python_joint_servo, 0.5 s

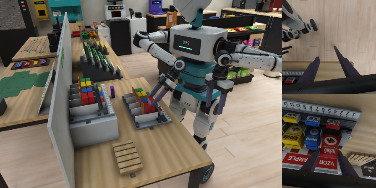R joints 98 -7 -109 99 -118 96 131, 465 26 120, 62 -26 -74, 38 92 0, 58. L joints 95 82 -87 129 96 -96 -147, 330 340 162, 0 0 -100, 24 97 0, 67. Torso joints 396. Base. Camera 1126 733 706, -56 -67 -49, -76 65 -3
right.servo_j([1.717, -0.120, -1.906, 1.734, -2.052, 1.672, 2.287])
right.gripper.move(0.058)
left.servo_j([1.658, 1.431, -1.512, 2.253, 1.668, -1.675, -2.559])
left.gripper.move(0.067)
torso.move(0.396)
base.move(0.000, 0.000, 0.000)

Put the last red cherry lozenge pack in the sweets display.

right.servo_j([1.694, -0.132, -1.928, 1.720, -2.069, 1.664, 2.297])
right.gripper.move(0.056)
